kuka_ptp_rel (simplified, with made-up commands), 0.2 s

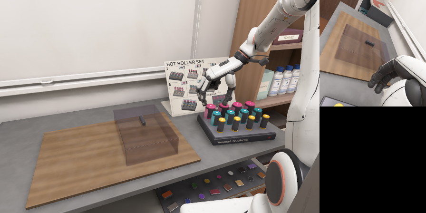R joints 20 24 94 13 86 -139, 592 -61 168, 0 -1 -100, 20 98 -1, 66, tips 21 24 177, 34 112 178, 8 110 178, -14 57 94, -30 56 85. Torso joints 531. Base. Camera -115 283 540, 87 -12 -47, -13 -99 2

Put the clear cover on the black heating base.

PTP_REL {A1 -4.34, A2 -1.03, A3 1.44, A4 0.50, A5 -0.63, A6 0.62}
GRIP(47.2)
SET_thumb({thumb_x 0.0, thumb_y 5.3, thumb_z 0.0})
SET_index({index_x -0.1, index_y -8.1, index_z 0.1})
SET_middle({middle_x 1.0, middle_y -7.9, middle_z 0.0})
